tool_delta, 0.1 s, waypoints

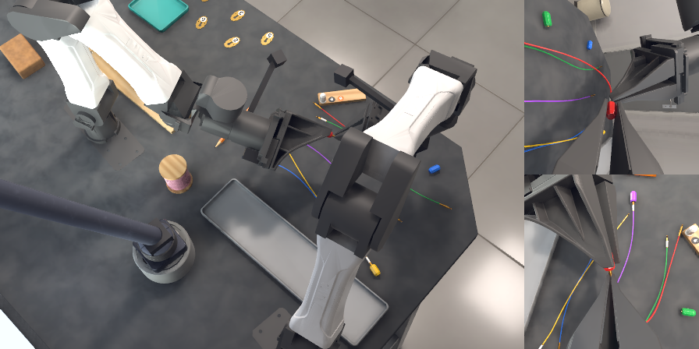R 43 952 551, -56 81 15, 29 2 96, 2. L 15 951 562, 91 33 -26, 18 -86 -48, 11. Camera 1073, -8 89 45, 100 9 0

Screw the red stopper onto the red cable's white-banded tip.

R501500501500500501498 L500500499500500498516
